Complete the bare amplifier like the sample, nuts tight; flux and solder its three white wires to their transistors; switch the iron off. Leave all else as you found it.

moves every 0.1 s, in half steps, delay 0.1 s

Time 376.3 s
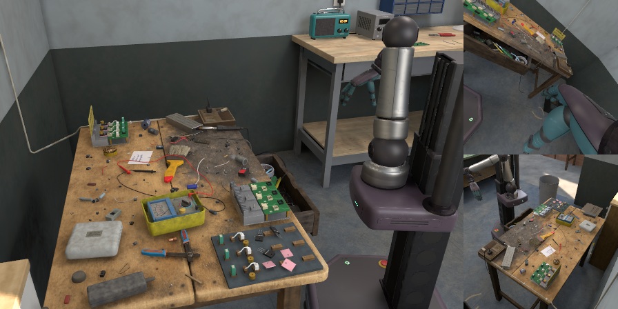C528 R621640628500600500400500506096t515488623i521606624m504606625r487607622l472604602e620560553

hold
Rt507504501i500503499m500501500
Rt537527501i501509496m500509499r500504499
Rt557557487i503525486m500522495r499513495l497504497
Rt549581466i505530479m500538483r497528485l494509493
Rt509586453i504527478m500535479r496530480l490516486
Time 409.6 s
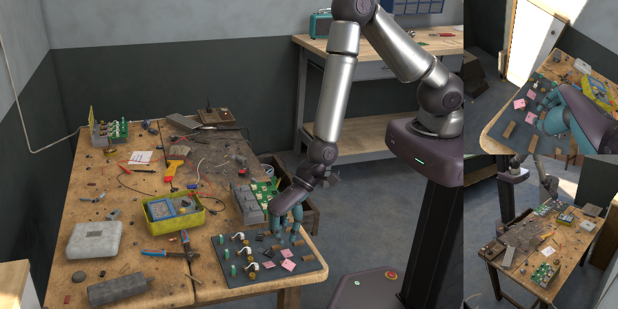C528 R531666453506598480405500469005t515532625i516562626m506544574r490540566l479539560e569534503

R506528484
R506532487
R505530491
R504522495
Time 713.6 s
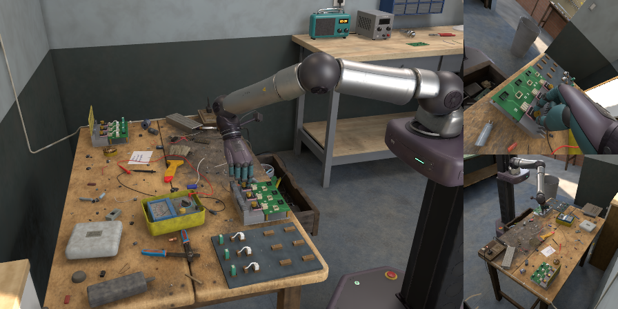C528 R505664520500600500537500407000t509538625i524557627m507545570r490542562l478541556e552571496

Rt509511496i496489495
Rt508512495i496489495
Rt507513495i497488495
Rt507513495
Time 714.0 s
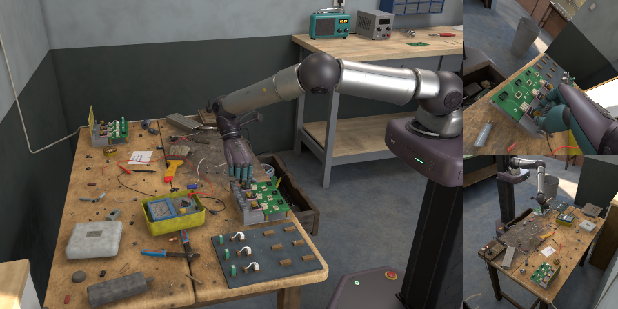C528 R505664520500600500537500407001t514536625i518559626m507545570r490542562l478541556e552572496

hold
Rt501498500i500501500
Rt500495500i500504500
Rt499495500i500504500
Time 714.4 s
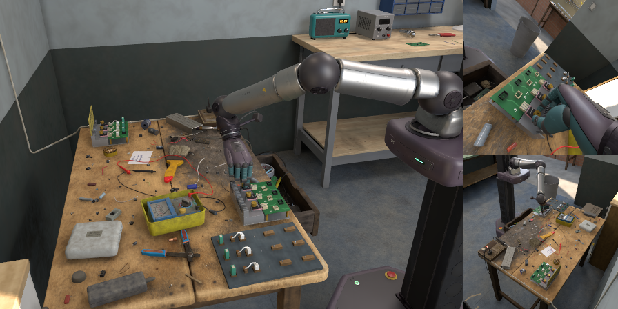C528 R505664520500600500537500407003t518535625i516561626m507545570r490542562l478541556e552572496

Rt495497500i503502500
Rt490501500i508499500
Rt488505500i511496500
Rt491507500i508495500
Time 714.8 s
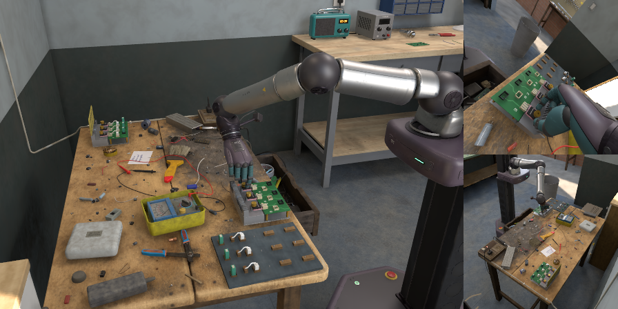C528 R505664520500600500537500407006t508533625i524562626m507545570r490542562l478541556e552572496

Rt498508499i502493499
Rt506510499i497490498
Rt510512498i495488497
Rt510507499i495491497
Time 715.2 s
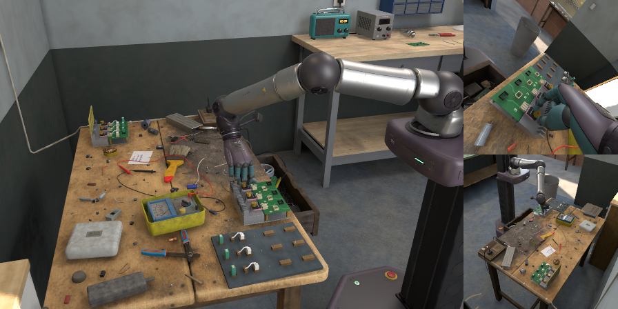C528 R505664520500600500537500407000t506540625i526556626m507545570r490542562l478541556e552572496

hold
Rt510507498
Rt510509497i497491496
Ri496490496
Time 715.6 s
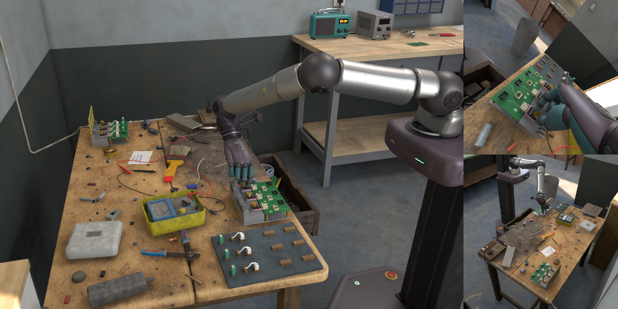C528 R505664520500600500537500407000t509538625i523558626m507545570r490542562l478541556e552571496

Rt510510496
Rt510511496i497488496
Rt509512495i497487495
hold
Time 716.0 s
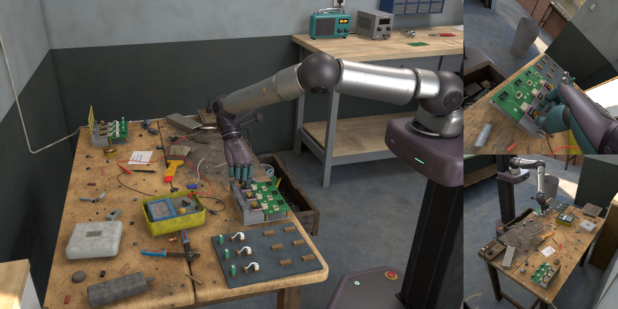C528 R505664520500600500537500407001t513536625i519559626m507545570r490542562l478541556e552572496

Rt503499500i498500500
Rt502497500i500503500
Rt501496500i499504500
Rt498497499i502503499
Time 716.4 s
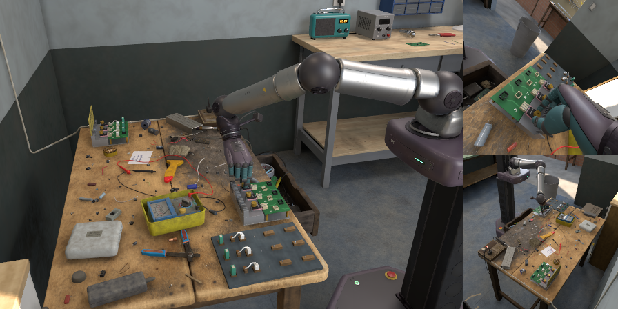C528 R505664520500600500537500407005t517534625i515562626m507545570r490542562l478541556e552572496

Rt493499500i507501500
Rt489503500i511498500
Rt489505500i510495500
Rt495507500i505493499
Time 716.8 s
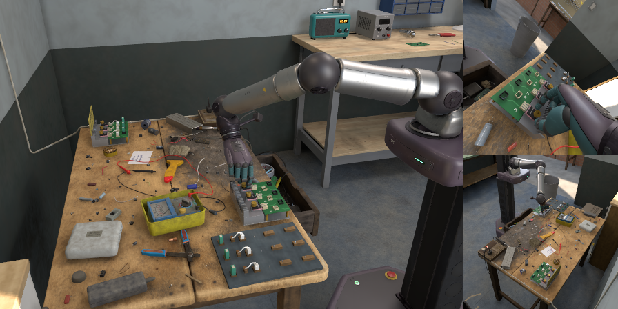C528 R505664520500600500537500407004t506534624i526561626m507545570r490542562l478541556e552572496

Rt503509499i499491498
Rt509512498i495488497
Rt509511498i494488497
Rt509507499i495491497
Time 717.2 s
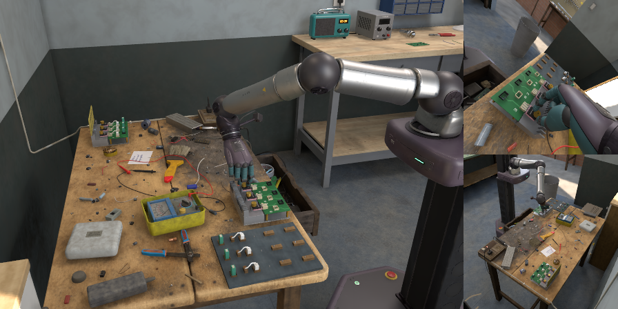C528 R505664520500600500537500407000t507540624i526556626m507545570r490542562l478541556e552572496

Rt510508498
hold
Rt510509497i496490496
Rt510510496
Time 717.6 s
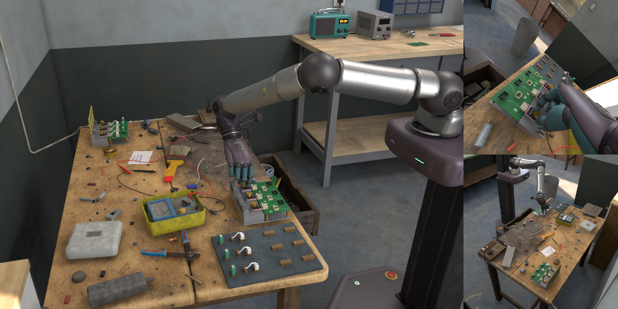C528 R505664520500600500537500407000t509538625i523558626m507545570r490542562l478541556e552572496

Rt510511496i496489495
Ri497488495
Rt508513495
hold
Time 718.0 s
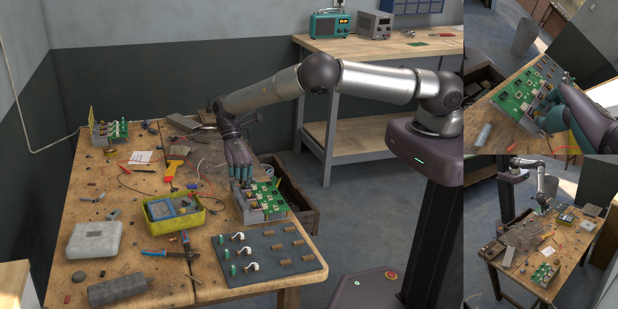C528 R505664520500600500537500407001t514536625i517560626m507545570r490542562l478541556e552572496

Rt503498500i499502500
Rt502495500i499504500
Rt500496500i500504500
Rt495498500i505502500
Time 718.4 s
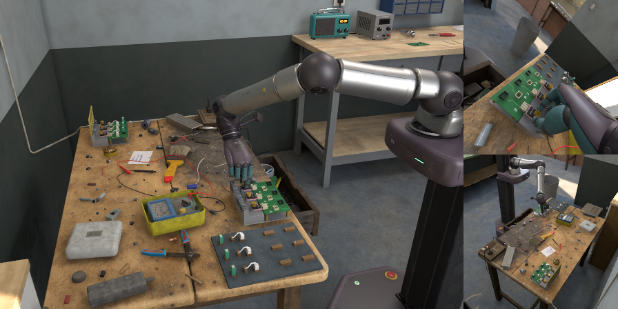C528 R505664520500600500537500407006t517533625i515563626m507545570r490542562l478541556e552572496

Rt490501500i509499500
Rt488505500i511495500
Rt492506500i507494500
Rt500508499i501492498
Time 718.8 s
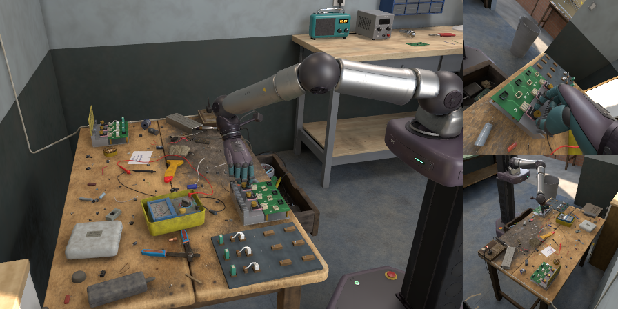C528 R505664520500600500537500407004t505534625i526561626m507545570r490542562l478541556e552572496

Rt507511498i496489497
Rt510512497i495488496
Rt510507499i495491498
hold
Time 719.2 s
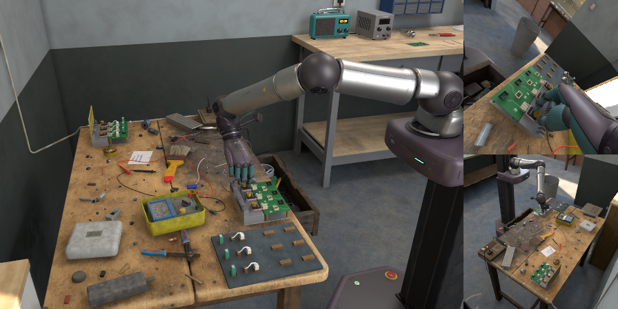C528 R505664520500600500537500407000t507540624i526556626m507545570r490542562l478541556e552572496

Rt510507498i496491496
Rt510509497i496490495
Ri496490495
Rt510511496i496489496
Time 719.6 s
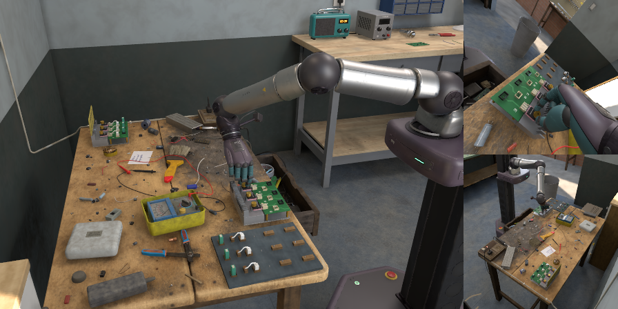C528 R505664520500600500537500407000t510537625i521558626m507545570r490542562l478541556e552572496

Ri497488496
Rt509513496
hold
Rt503499500i498500500
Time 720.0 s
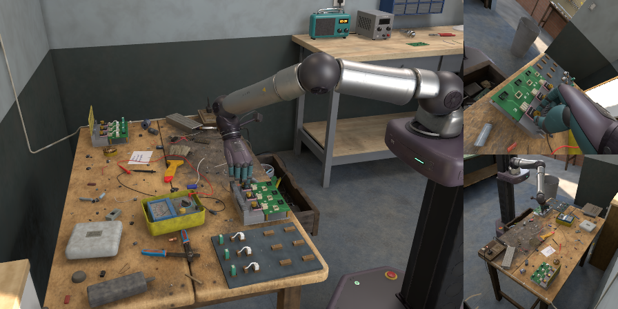C528 R505664520500600500537500407001t515536625i517560626m507545570r490542562l478541556e552572496

Rt502496499i498503499
Rt502495499i499504499
Rt498497500i503503500
Rt492500500i508500500
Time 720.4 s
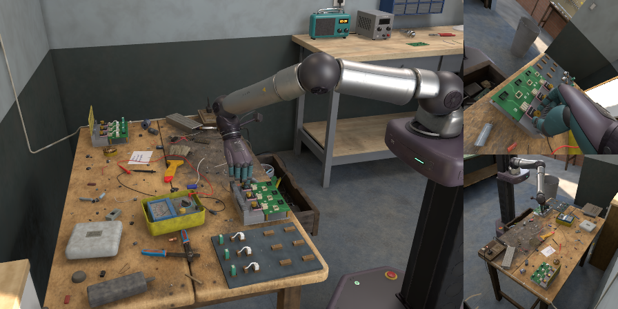C528 R505664520500600500537500407007t517532624i515563625m507545570r490542562l478541556e552572496

Rt488504500i511496500
Rt489506500i509495500
Rt496507500i503494500
Rt504510499i497491498
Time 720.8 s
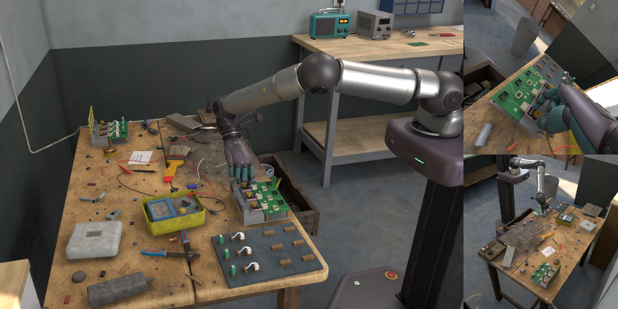C528 R505664520500600500537500407000t504537625i527559626m507545570r490542562l478541556e552572496

Rt510512498i495487496
Rt511507499i496491497
Ri496491497
Rt510507498
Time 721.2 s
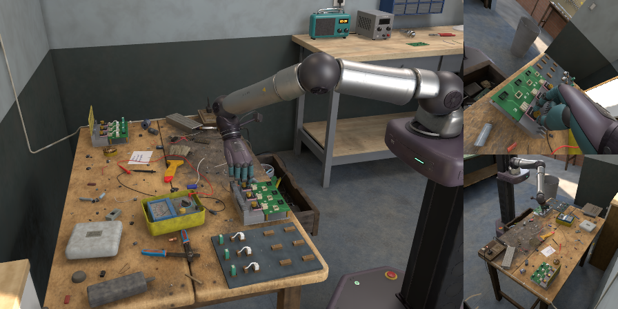C528 R505664520500600500537500407000t508539625i525557626m507545570r490542562l478541556e552572496

Rt510508497i496491496
Rt510509497i496490496
Rt510510496i496489495
Rt509511496i496488496
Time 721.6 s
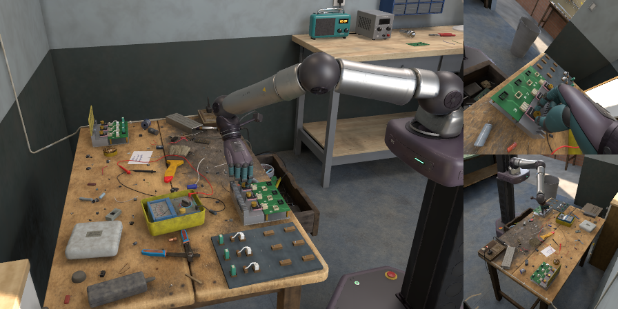C528 R505664520500600500537500407000t510537625i521558626m507545570r490542562l478541556e552572496

Rt509512496
hold
Rt503500500i499500500
Rt502497499i499502499
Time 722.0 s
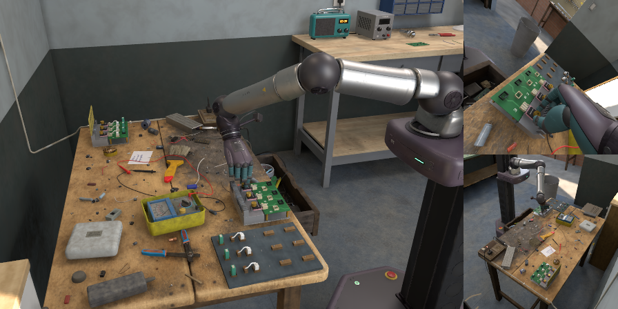C528 R505664520500600500537500407002t516536625i516560626m507545570r490542562l478541556e552572496

Rt502495499i499504499
Rt499496499i501503499
Rt493498500i505501500
Rt489503500i510498500
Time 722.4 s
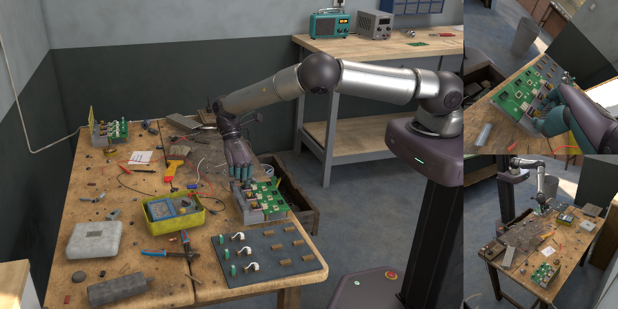C528 R505664520500600500537500407008t515531624i518564625m507545570r490542562l478541556e552572496

Rt488506500i510495500
Rt493507500i506494500
Rt501508500i500492499
Rt508511499i496489497
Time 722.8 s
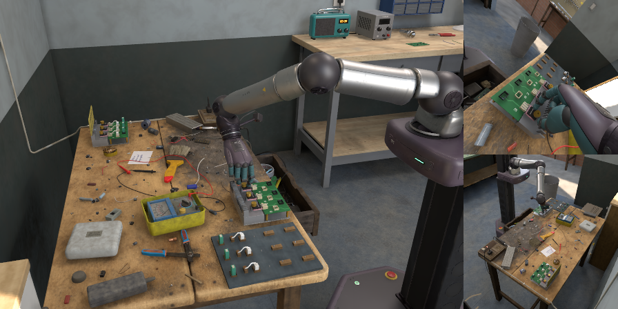C528 R505664520500600500537500407000t504537624i527558626m507545570r490542562l478541556e552572496

Rt510512498i495488496
Rt510507499i495491498
Rt510507498i496491497
Ri496491496
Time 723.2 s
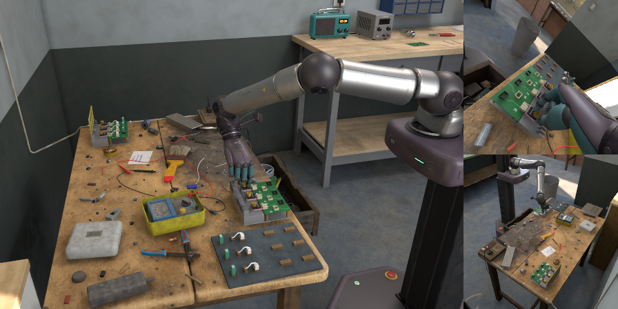C528 R505664520500600500537500407000t508539625i524557626m507545570r490542562l478541556e552571496

Rt510509497i496490496
Rt510510496i496490495
Rt510511496i496489496
Rt510512496
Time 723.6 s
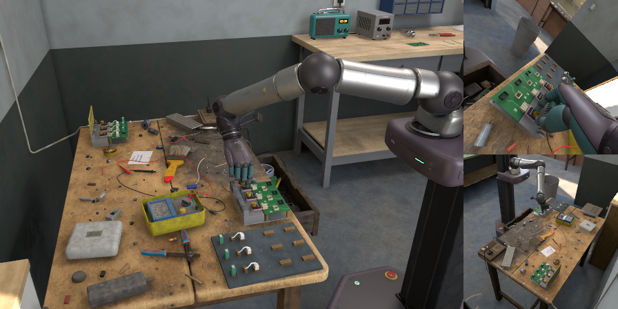C528 R505664520500600500537500407000t511537625i519559626m507545570r490542562l478541556e552572496

hold
Rt507513495
Rt503498499i498501499
Rt502495499i498504499
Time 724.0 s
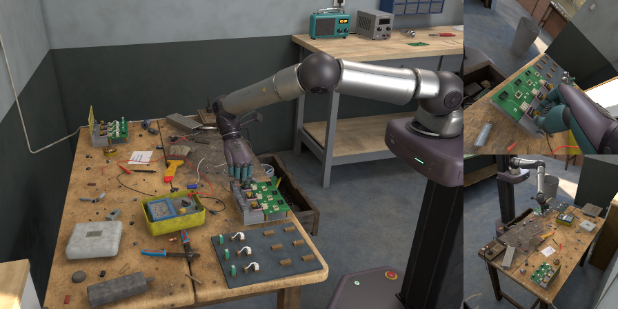C528 R505664520500600500537500407002t515536625i517560626m507545570r490542562l478541556e552572496

Rt501495500
Rt496497500i504502500
Rt491501500i509499500
Rt488505500i511496500
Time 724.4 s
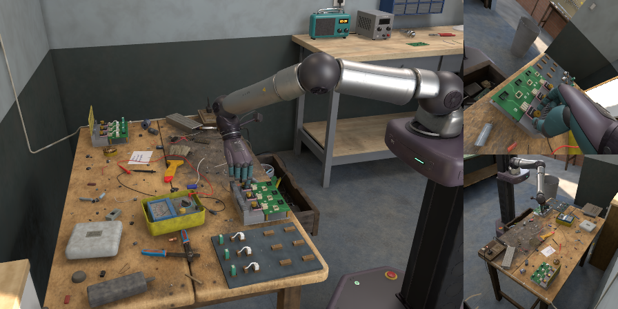C528 R505664520500600500537500407008t513531624i520563626m507545570r490542562l478541556e552572496

Rt491506500i508494500
Rt498508500i502493500
Rt506510499i497490498
Rt509512498i494488496
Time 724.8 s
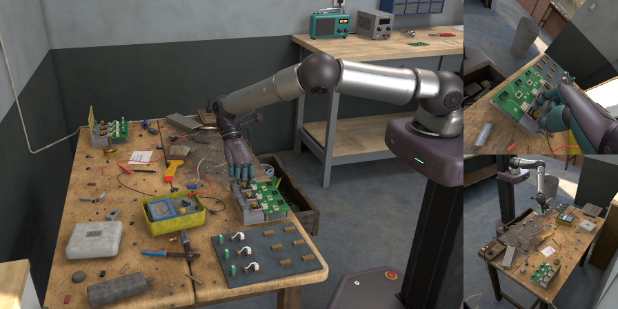C528 R505664520500600500537500407000t505539624i527557626m507545570r490542562l478541556e552572496

Rt510507499i495491497
hold
Rt510508498i497491497
Rt510509497i497490496
